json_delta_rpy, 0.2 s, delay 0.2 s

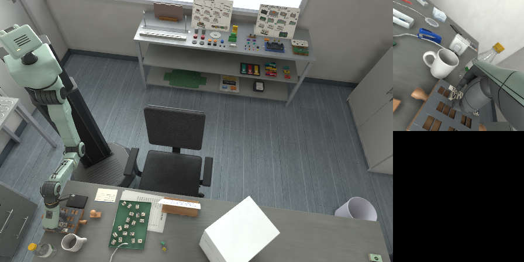R 541 -287 73, -1 1 -100, 72 -69 -2, 16, tips 19 32 149, 20 79 151, 8 54 78, -13 51 70. Base. Camera 1165 103 1500, -43 35 -84, 57 82 5

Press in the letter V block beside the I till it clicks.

{"arm": {"position": {"x": -5.9, "y": 5.6, "z": -3.1}, "rotation": {"roll": 0.8, "pitch": 0.6, "yaw": 0.0}, "grip": 0.13, "middle": {"middle_x": 0.0, "middle_y": 0.0, "middle_z": 0.5}, "ring": {"ring_x": 0.0, "ring_y": -0.1, "ring_z": 2.3}}}
